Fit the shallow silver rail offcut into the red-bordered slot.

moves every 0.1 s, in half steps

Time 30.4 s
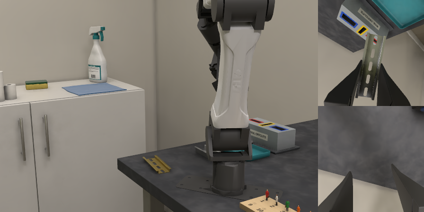C513 R683555437498600500410499544075 L556549514551574545418526550034

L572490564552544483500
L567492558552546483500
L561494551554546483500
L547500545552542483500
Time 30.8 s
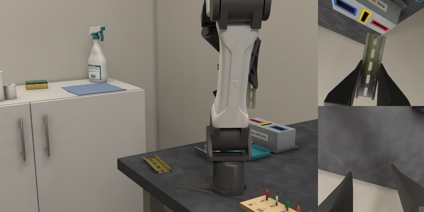C513 R683555437498600500410499544075 L563549521563561548429519568034

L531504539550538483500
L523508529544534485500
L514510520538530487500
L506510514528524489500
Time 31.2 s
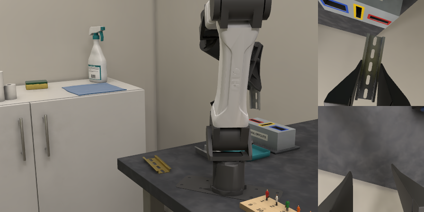C513 R683555437498600500410499544075 L565551524572549548440511579034

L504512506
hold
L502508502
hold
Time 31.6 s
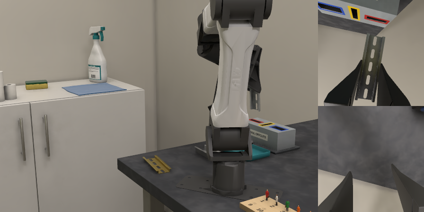C513 R683555437498600500410499544075 L566551524575545547444508582034

L502506502504504498500
hold
hold
L506530488494506506500
L510548480490508514500
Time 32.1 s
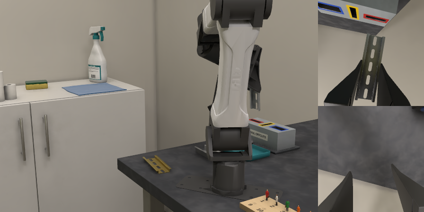C513 R683555437498600500410499544075 L566551524576545547445507583034

L512550482490510516500
L510544486490510518500
hold
L500524494
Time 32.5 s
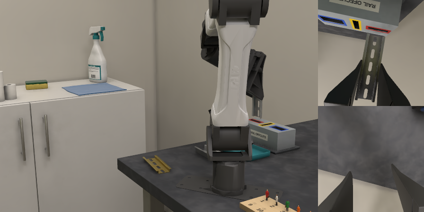C513 R683555437498600500410499544075 L568556522575551542448507585034

L498512500498504508500
hold
hold
hold
